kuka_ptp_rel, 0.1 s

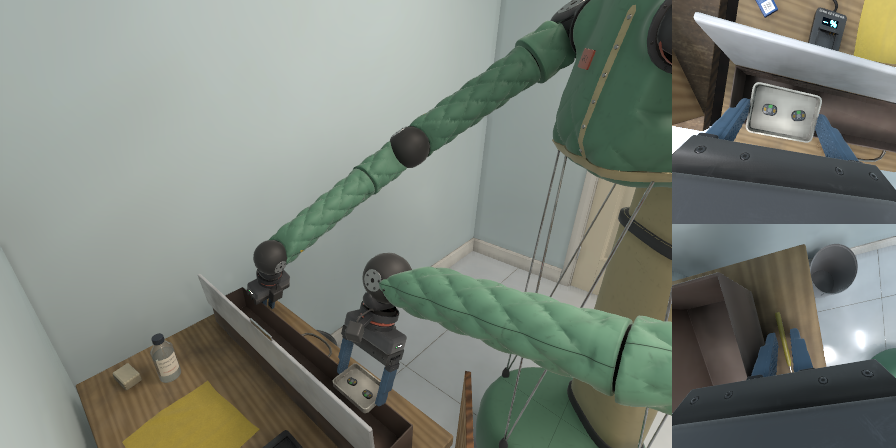R joints 58 -4 -80 33 -139 69 -88, 960 60 781, 23 -24 -94, -71 -71 1, 18. L joints 28 57 -52 108 -145 82 91, 687 429 900, 25 25 -93, 71 -70 0, 89. Torso joints 905. Camera 674 934 1487, 7 -89 -45, -100 -5 -6

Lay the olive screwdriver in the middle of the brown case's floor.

R: PTP_REL {A1 0.00, A2 0.04, A3 -0.01, A4 0.08, A5 0.01, A6 0.01, A7 0.03}
L: GRIP(83.1)
